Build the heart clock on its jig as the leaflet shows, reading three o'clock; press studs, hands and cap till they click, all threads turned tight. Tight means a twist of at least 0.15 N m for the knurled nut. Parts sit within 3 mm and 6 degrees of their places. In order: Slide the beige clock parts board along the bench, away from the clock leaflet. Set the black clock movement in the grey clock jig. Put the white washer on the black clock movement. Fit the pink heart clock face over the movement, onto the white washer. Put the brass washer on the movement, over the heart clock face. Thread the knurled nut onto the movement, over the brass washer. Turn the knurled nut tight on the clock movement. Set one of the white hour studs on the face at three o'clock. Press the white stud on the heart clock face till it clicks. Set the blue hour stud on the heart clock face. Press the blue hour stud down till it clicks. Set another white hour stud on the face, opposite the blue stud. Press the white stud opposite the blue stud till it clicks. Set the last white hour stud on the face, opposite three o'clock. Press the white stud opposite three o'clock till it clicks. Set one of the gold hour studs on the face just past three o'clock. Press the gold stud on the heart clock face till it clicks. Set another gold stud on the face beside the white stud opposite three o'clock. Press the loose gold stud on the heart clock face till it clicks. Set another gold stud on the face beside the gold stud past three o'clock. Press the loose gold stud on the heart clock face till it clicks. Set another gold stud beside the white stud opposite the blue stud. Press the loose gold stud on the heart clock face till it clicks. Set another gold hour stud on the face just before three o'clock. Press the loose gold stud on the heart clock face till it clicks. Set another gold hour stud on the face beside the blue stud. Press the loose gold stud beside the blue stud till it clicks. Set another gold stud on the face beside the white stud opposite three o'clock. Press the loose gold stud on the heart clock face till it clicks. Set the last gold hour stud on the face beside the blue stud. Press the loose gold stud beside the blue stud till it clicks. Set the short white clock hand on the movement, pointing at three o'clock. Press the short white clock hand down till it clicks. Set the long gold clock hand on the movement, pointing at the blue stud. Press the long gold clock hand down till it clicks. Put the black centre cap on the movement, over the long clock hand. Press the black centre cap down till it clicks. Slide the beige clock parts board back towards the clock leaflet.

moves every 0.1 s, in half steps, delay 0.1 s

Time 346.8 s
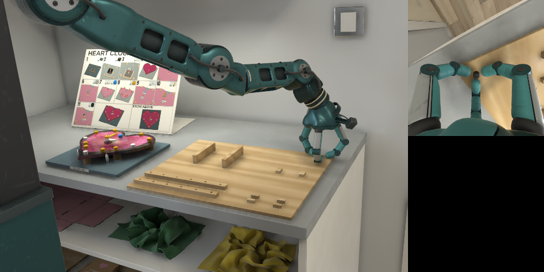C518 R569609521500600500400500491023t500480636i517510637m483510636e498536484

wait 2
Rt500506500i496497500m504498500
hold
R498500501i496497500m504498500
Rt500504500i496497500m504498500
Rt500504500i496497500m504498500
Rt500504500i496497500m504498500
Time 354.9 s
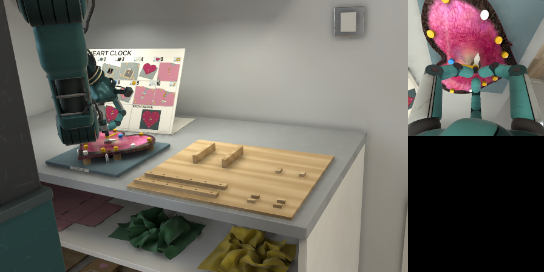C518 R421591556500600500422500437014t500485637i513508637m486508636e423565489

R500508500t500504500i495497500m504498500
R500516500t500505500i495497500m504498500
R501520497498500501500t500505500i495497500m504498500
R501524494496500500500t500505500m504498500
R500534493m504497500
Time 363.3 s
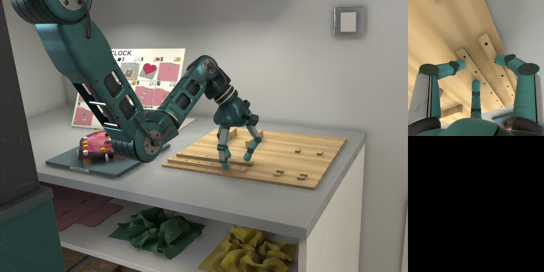C518 R512603521499600498400499499058t500468650i543525652m473516650e459571473

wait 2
Rt500500499i476486495m507496497
Rt500492501i486492498m497502500
Rt500483503i498499500m486508502
Rt500481503i502501500m482510502
hold
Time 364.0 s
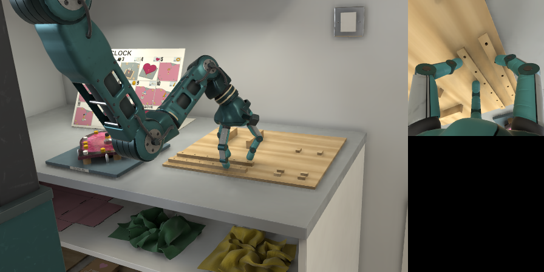C518 R513603522500600499400500499071t500458652i544525652m466519651e459571473

R502506503i501500501
Rt500498500
Ri498499501
R500504500i498499501
R500500500i497499501
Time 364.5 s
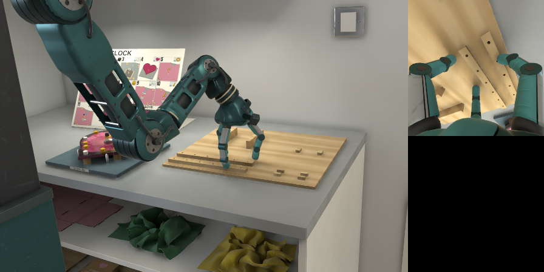C518 R513603522500600499400500499087t500449652i546527652m456526652e460570473

R500492500
R500480500i497498501
R500476500
R498482501i499499500
R500490500i501500499
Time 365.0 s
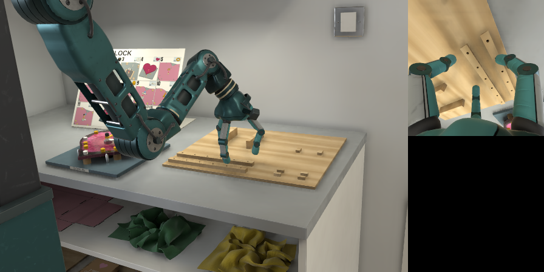C518 R513600522500600500400500499085t500449652i544525653m456526652e460570474

R500494500
hold
hold
hold
R500490500
R498474497
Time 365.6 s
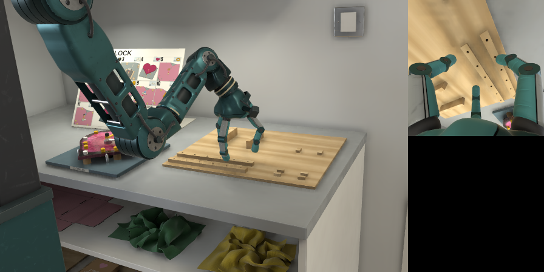C518 R513598522500600500400500499086t500449652i544526652m456526652e460570474

R491454489
R481442481
R469442470
R464450461
R471468469
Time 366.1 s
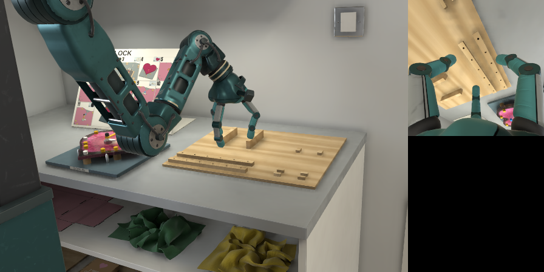C518 R509586518501600500400501499086t500449652i544526652m456526652e461569476

R481482481
R492492491
R498498497
R500500500
hold
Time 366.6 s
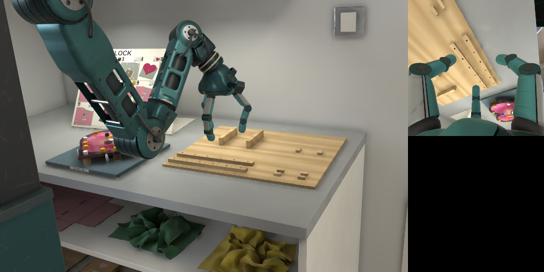C518 R504581513500600500400500499086t500449652i544526652m456526652e460570475

hold
hold
hold
hold
hold
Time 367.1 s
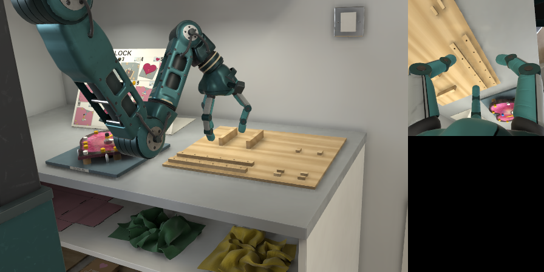C518 R504581513500600500400500499086t500449652i544526652m456526652e460570475

hold
hold
hold
hold
hold
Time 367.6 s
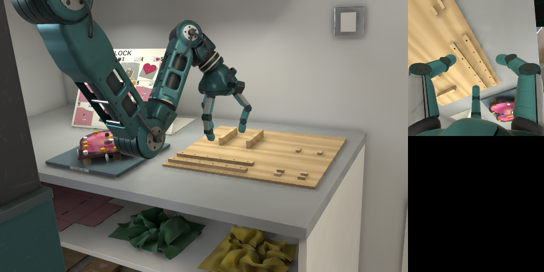C518 R504581513500600500400500499086t500449652i544526652m456526652e460570475

done
